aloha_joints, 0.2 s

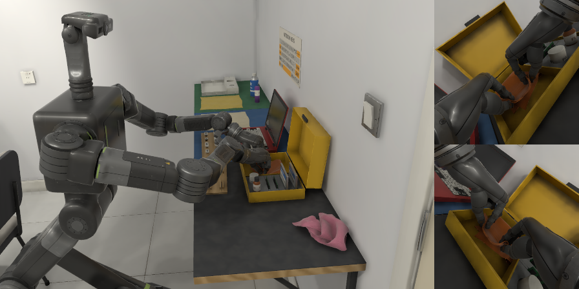R joints 75 -5 -93 70 -158 45 -110, 558 219 29, 26 23 -94, 80 50 34, 0, tips 14 40 125, 24 49 125, 6 50 127, -10 43 56, -22 42 51. L joints 24 51 -21 101 57 -43 1, 551 296 29, 30 -17 -94, -88 33 -34, 0, tips 15 -38 126, 25 -48 125, 9 -51 127, -10 -43 56, -22 -42 51. Torso joints 253. Base. Camera 460 -1028 713, -5 91 -41, 100 3 -5
[0.420, 0.888, -0.361, 1.764, 0.991, -0.746, 0.014, 0.00, 0.015, -0.038, 0.126, 0.025, -0.048, 0.125, 0.009, -0.051, 0.127, -0.010, -0.043, 0.056, -0.022, -0.042, 0.051, 1.315, -0.079, -1.624, 1.214, -2.758, 0.789, -1.928, 0.00, 0.014, 0.040, 0.125, 0.024, 0.049, 0.125, 0.006, 0.050, 0.127, -0.010, 0.043, 0.056, -0.022, 0.042, 0.051, 0.253, 0.000, 0.000, 0.000]

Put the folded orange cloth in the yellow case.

[0.419, 0.888, -0.361, 1.764, 0.991, -0.745, 0.014, 0.00, 0.016, -0.042, 0.123, 0.024, -0.053, 0.125, 0.007, -0.054, 0.124, -0.010, -0.042, 0.059, -0.021, -0.040, 0.055, 1.315, -0.079, -1.624, 1.214, -2.758, 0.789, -1.928, 0.00, 0.016, 0.042, 0.122, 0.024, 0.056, 0.125, 0.006, 0.054, 0.124, -0.010, 0.041, 0.060, -0.021, 0.040, 0.055, 0.253, 0.000, 0.000, 0.000]
